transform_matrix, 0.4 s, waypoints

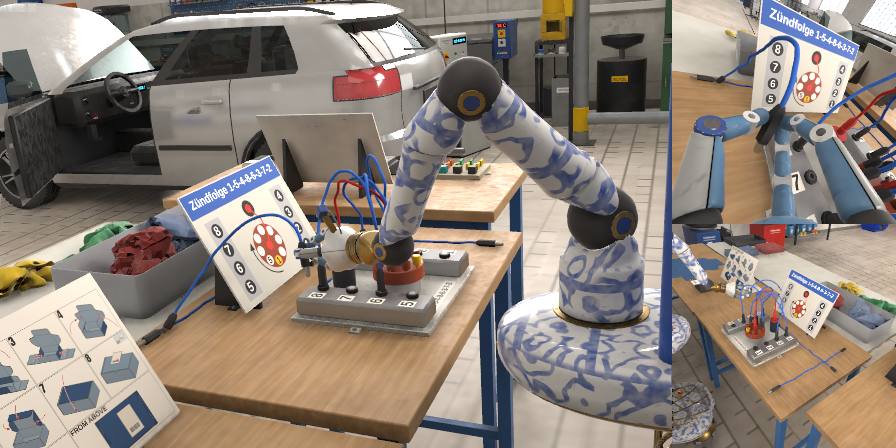R 622 -10 1007, 88 -42 -24, -46 -88 -14, 9, tips 0 -28 145, 5 0 146, -5 0 146. Base. Camera -21 1236 1496, 40 -87 -30, -91 -39 -9
matrix: 0.149 -0.457 0.877 0.622 -0.230 -0.879 -0.419 -0.010 0.962 -0.139 -0.236 1.007; gripper: 0.009; thumb: 0.000 -0.028 0.145; index: 0.005 0.000 0.146; middle: -0.005 0.000 0.146
base: 0.000 0.000 0.000

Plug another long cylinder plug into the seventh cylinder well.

matrix: -0.035 -0.851 0.524 0.586 -0.014 -0.524 -0.852 -0.096 0.999 -0.037 0.006 0.991; gripper: 0.030; thumb: 0.000 -0.006 0.135; index: -0.027 -0.016 0.117; middle: 0.027 -0.016 0.117
